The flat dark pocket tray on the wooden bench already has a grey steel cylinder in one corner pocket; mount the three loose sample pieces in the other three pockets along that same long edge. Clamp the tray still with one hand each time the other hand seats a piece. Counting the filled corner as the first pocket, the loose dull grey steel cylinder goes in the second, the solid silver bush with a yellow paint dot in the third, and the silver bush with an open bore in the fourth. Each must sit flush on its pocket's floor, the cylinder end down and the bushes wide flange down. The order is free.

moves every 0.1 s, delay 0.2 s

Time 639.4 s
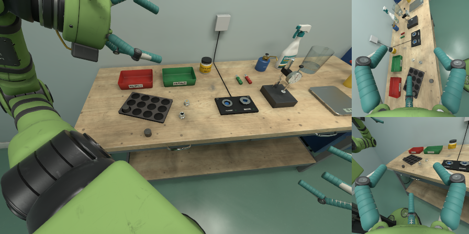C549 R576577283432507573568471567102e592605184 L487532331577550540537517409102e406561322

hold
L500500501
L500501505499499500500
L501504512498498499500
L501507521497497499500
L502512531496495499500e506515503
L502518541495493499500e509520504
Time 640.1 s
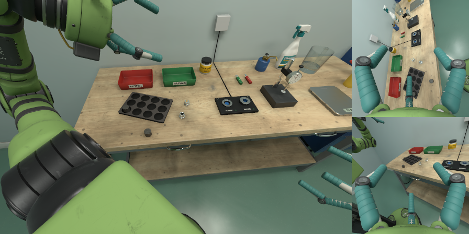C549 R576577283432507573568471567102e592605184 L488532334576550541539515409102e407562322

L504527550494492500500e512525505
L505536556493491501500e514528504
L507547560493490503500e516531503
L509559560493490506500e519534503
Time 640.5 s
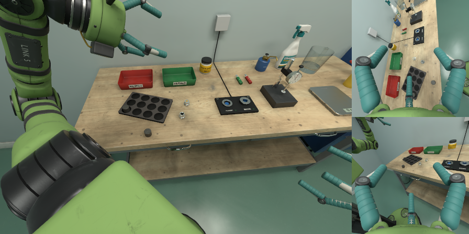C549 R576577283432507573568471567102e592605184 L489539348573553543545509411102e410569323

L511570558493490509500e521536502
L514580554493491511500e524536502
L517588547493492514500e525536500
L520593538494494516500e527536499
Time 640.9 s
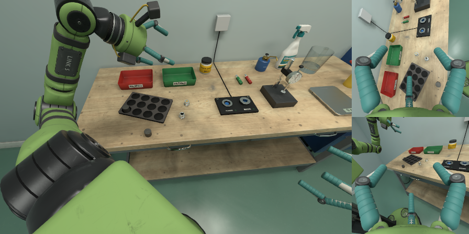C549 R576577283432507573568471567102e592605184 L491556365566560545553506415102e414577323

L522595527495497518500e528534498
L523592518497499519500e528532497
L523587509498501519500e528529496
L523579503499503519500e527526496
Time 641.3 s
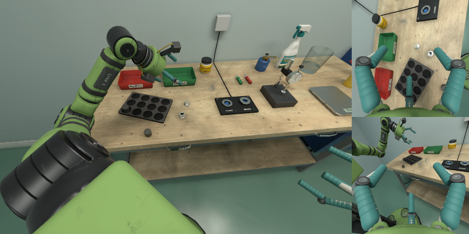C549 R576577283432507573568471567102e592605183 L497585377552573544556509418102e422588323

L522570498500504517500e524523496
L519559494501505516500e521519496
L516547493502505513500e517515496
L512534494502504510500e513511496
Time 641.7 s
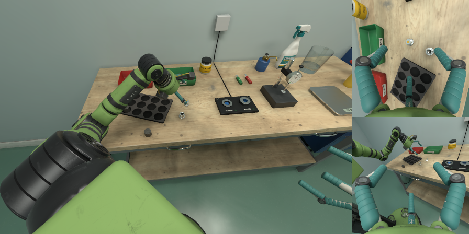C549 R576577283432507573568471567102e592605184 L504609378538583542551519416102e430596322

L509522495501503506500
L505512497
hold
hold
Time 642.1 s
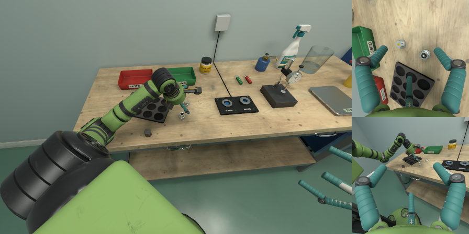C549 R576577283432507573568471567102e592605184 L508620376531586541545525414102e435600321

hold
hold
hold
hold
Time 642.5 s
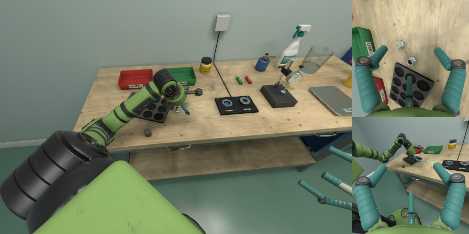C549 R576577283432507573568471567102e592606184 L508621376531586541545525414102e436601321

L493501504500497500460
L487502508500494501460
L483509512500491501460
L483517514500489501472
L488525513500488500500
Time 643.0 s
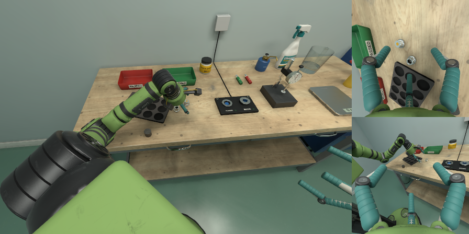C549 R576577283432507573568471567102e592606184 L507621377529586542547525415083e435601321

L493528510500489500500
L498525507
L500519504
L501512502
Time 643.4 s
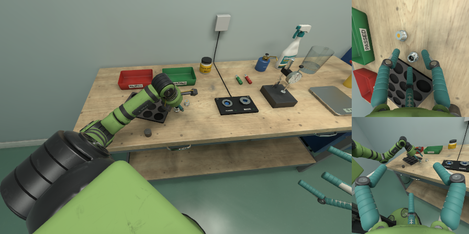C549 R576577283432507573568471567102e592606184 L503627381524586545556525421055e434602319

hold
hold
L500501500
hold
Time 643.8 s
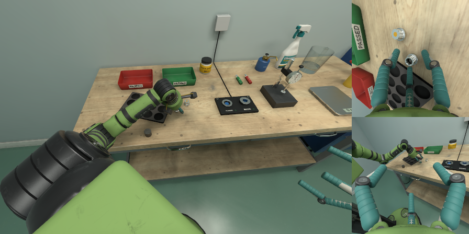C549 R576577283432507573568471567102e592606184 L503632382522586546559526423055e435603318

hold
L500490500
L499479500
L498466501e503492510
L496462501
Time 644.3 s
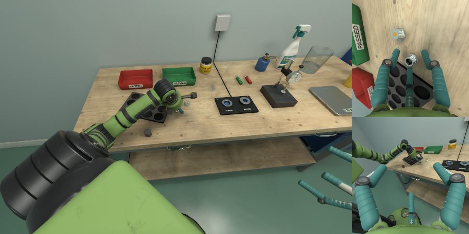C549 R576577283432507573568471567102e592605184 L503632382522586546559526423055e435603318

L494470501
L493482500
L494492501
hold
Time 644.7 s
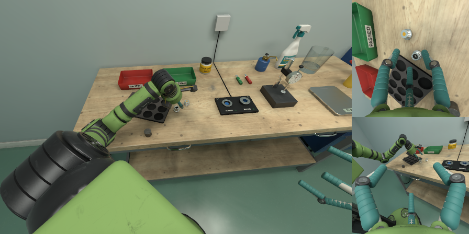C549 R576577283432507573568471567102e592606184 L502622382522586546559526423055e435601321

hold
hold
hold
L500508502
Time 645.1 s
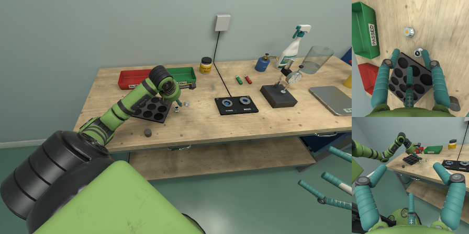C549 R576577283432507573568471567102e592606184 L500620382522586546559526423055e435600321

L500518504
L501528505
L501532506
L501529505
L501523504
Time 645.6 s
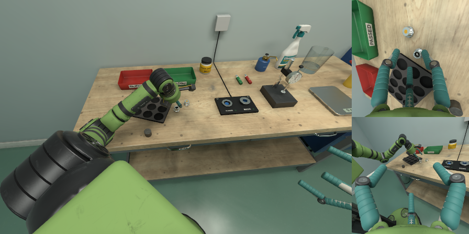C549 R576577283432507573568471567102e592606184 L501625383522586546559526423055e434601320

L501514502
hold
hold
hold
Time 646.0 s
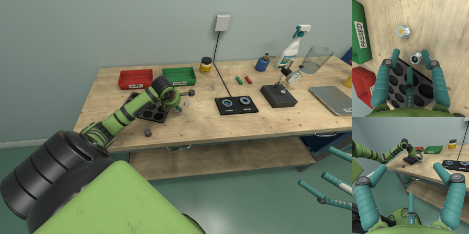C549 R576577283432507573568471567102e592606184 L501632385522586546559526423055e435603318

hold
L500500500500500500460
L500500500500500500460
L500500500500500500460
L500500500500500500460
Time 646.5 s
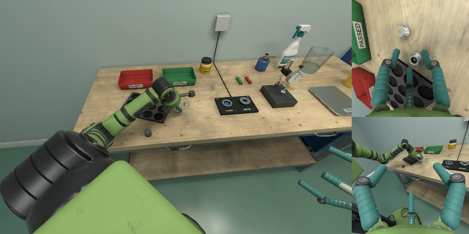C549 R576577283432507573568471567102e592606184 L501632385522586546559526423055e435603318

L500500500500500500490
L500500500500500500490
L500495500500500500490
L500486500
L501475506500499500500
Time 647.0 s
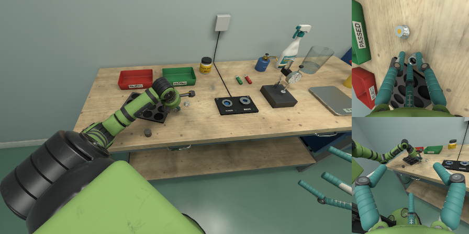C549 R576577283432507573568471567102e592606184 L501633385522586546559526423028e435603318

L501467516500497500500e512491516
L502467530500495500500e521489522
L502476546500493500500
L503489556500492500500
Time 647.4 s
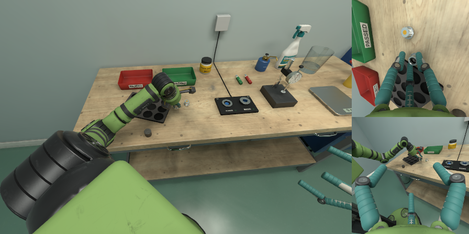C549 R576577283432507573568471567102e592606184 L501627386522586546559526424028e436601321

L503503560501491500500
L503516553501492500500e526485518
L502526540501493500500e519490512
L501529525501494500500e511495506
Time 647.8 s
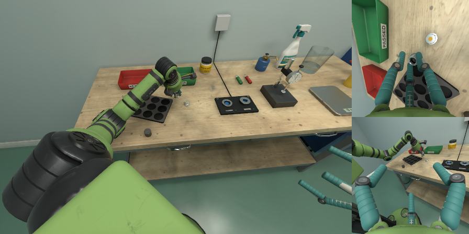C549 R576577283432507573568471567102e592605183 L502621402518586547565525429028e445596329

L500527513e505500501
L500520506501497499500e501501500
hold
hold
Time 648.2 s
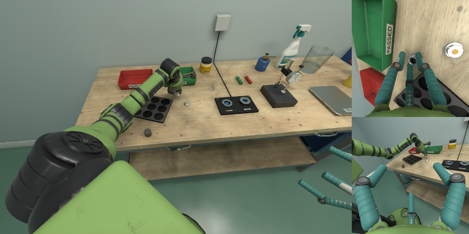C549 R576577283432507573568471567102e592605183 L503629412514586549570526433028e450594332

L499502500
hold
hold
hold
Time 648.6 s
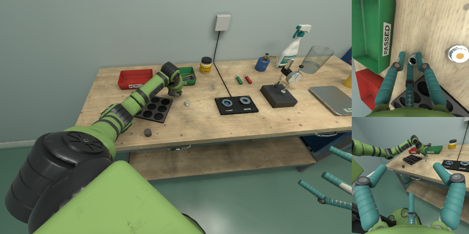C549 R576577283432507573568471567102e592605184 L503632413515586549571526435028e450594331

hold
L500501500500500501516
hold
hold
hold
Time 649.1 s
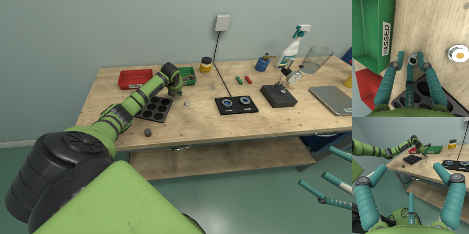C549 R576577283432507573568471567102e592605184 L502633413514586549571526435044e450594331

L500494500
L500483500
L490472500499500500500
L474467498498500500500
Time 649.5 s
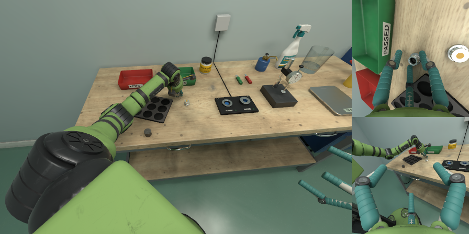C549 R576577283432507573568471567102e592605184 L503632413514586549571526435044e450594332

L455472497497500500500
L439481495496499501500
L430490495495499501540
L426495495495500501540e451486486
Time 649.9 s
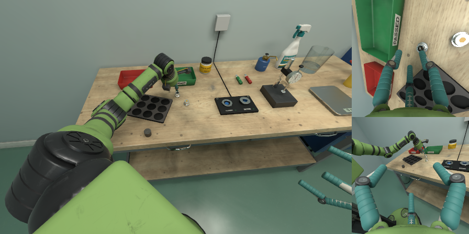C549 R576577283432507573568471567102e592605184 L494623412514587548571525434044e445591333

L429499495495500501540
L435501495496500501538
L446504496497500502500
L460507497497500502500
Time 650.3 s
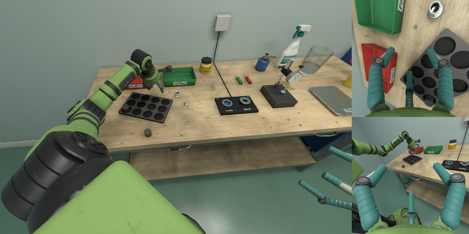C549 R576577283432507573568471567102e592606184 L472622411513589543571522433085e430587329

L475507498498500501500
L487505499
hold
L498501500
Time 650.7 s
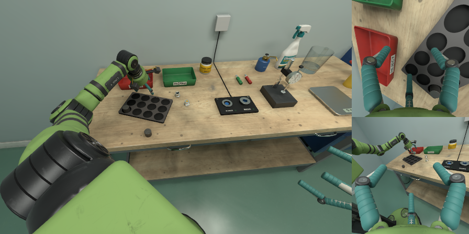C549 R576577283432507573568471567102e592606184 L459623410512590541571521433093e421584325

hold
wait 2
L500513500
L501526500
L501534499
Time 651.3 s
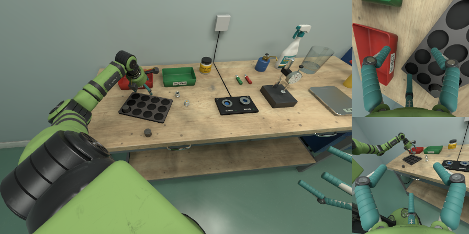C549 R576577283432507573568471567102e592606184 L458624410511591541571521433093e420583325

L500531499
L500522500
hold
L500504500
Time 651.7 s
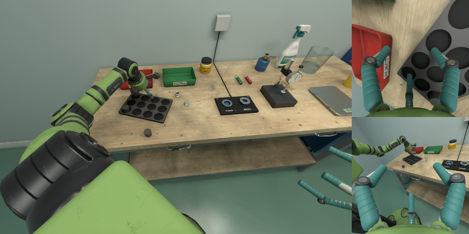C549 R576578283432507573568471567102e592606183 L458632409511591541571521433093e421586324

hold
hold
R495504506498501500500 L500500500500499500481
R489508514495502501500 L500500499500500500500
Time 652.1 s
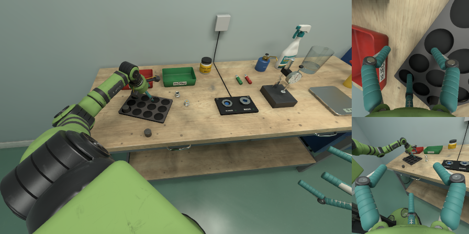C549 R576578283432507573568471567102e592606184 L459635410511591541571521433093e422587323

R480514524491504501500 L505500497500502500500
R472520534487506502500 L511501493500504500500
R465525542484507502500 L520501487500508500500e500506497
R460528548482508503460 L529501481500511500500e501508496
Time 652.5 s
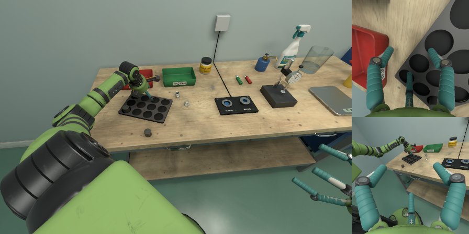C549 R573580286433510573570475567102e592606185 L459635409511591541571521433081e421587323

R458530551481509503460e500508545 L540501476500515500490
R456531553481510503460 L549501473500518500500
R455531554480510502460 L557502471500520500500
R455532554480510502460 L562502470500521500500
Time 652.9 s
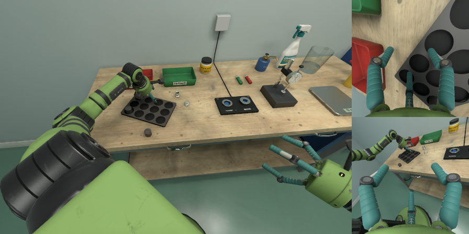C549 R562588300438522575575489565087e594606195 L466634405515590540564522426081e422589322

R455532554480510502471 L563502471500520500500
R456532555480510503500 L561502472500519500500
R456532555480510503500 L553502475500517500500
R455532555479510502500 L545501478500515500500
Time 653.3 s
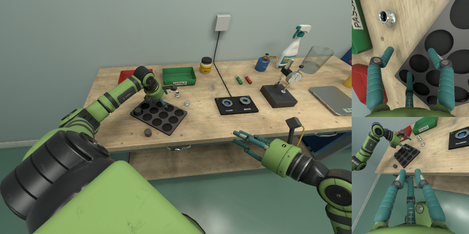C549 R548598317445536575581504558018e590610213 L484634396523591535547521414081e426592323

R455532555479510502500 L535501483500511500500e517509502
R455532554479510502500 L526501488500509500500
R455534553480510502500 L516501493
R457536550480509502500 L509501496
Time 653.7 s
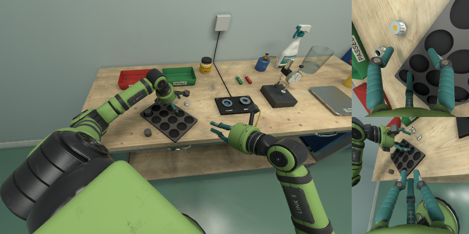C549 R534608334450550571586519547018e579610233 L499634388528591531532521408081e431594325

R462539544481508502500
R470540535483508502500e469478538
R480537523487506502500e483481527
R490530513491505501500e495485517
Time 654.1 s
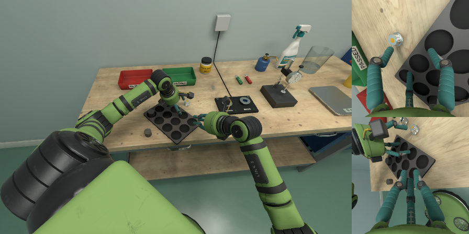C549 R520620352455565562589531532018e563603254 L503635387529591529528521406081e434595325

R496520506494503501500e500490509
hold
R500505501
R500501501500501500500
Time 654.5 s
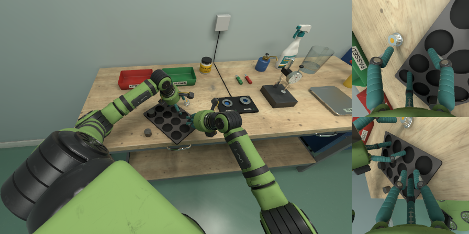C549 R516628356457570557590535525018e562600258 L503634387530591529528521406081e434595325

hold
hold
hold
L500500500500500500500
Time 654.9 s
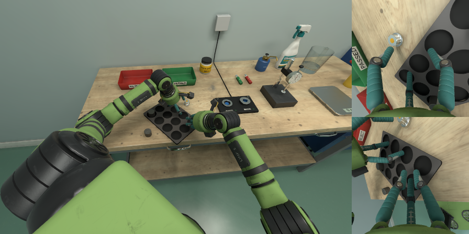C549 R516630357458571557591535523018e562599258 L503634387530591529528521406081e434595325

hold
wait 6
R500501500 L500500500500500500514
R500507499 L500500500500500500511
R499513499 L500498500
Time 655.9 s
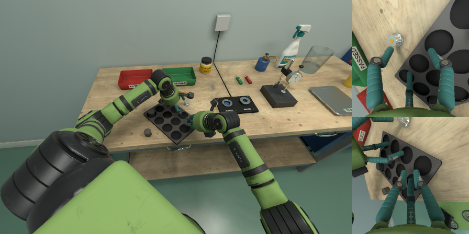C549 R516630357458571557591535523018e561599258 L503634387529591529528521406081e434595325

R499516499 L500490500500500499500
R499516499 L501480502501499499500
R499514500 L500468509503495497500
R500512500 L499462518506490496500
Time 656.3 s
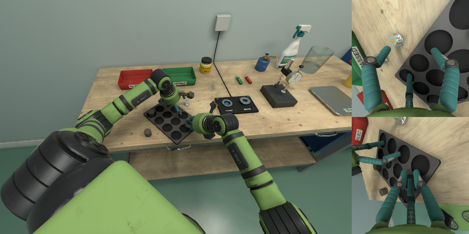C549 R516633356458571557591535523018e561600258 L503633386530591529528521406092e433595325

R500508500 L498467533508485494500
L497478546509482493463
R501509500 L497490552509483492500
L497498549508485493500
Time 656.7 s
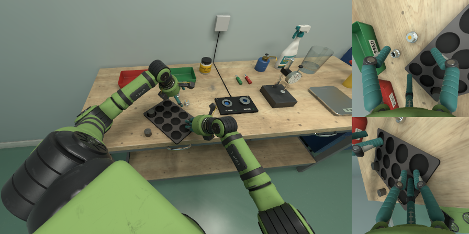C549 R515635357458570558590535524018e560601258 L502623393530587538538525411092e434592328

L497503539507488495500
L498506528506491496500
L499507517504494498500
hold
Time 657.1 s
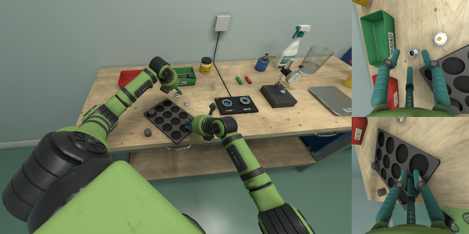C549 R515635357457569558590536524018e560601258 L502621407529582550554529421055e438593330

L500503504
hold
hold
hold
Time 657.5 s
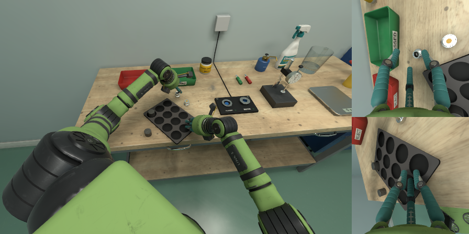C549 R515635357457569558590536524018e560601258 L501622410528580553557530424055e440594330

hold
hold
L500502503
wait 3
L502513506
L503524510
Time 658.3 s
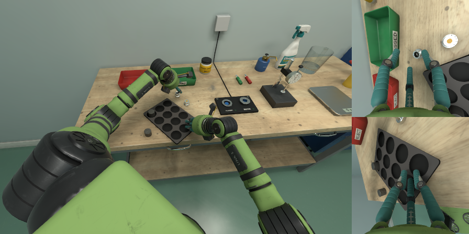C549 R515635357457569558590536524018e560601258 L501622410528580553557531424055e440594330

L504530511
L504528511e512508498
L503519507e509507498
hold
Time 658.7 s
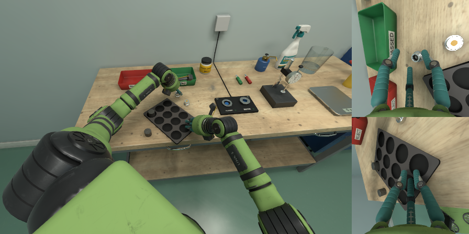C549 R515635357457569558590536524018e560601258 L502629412528580553557530424055e442595330

hold
hold
L500502502
hold
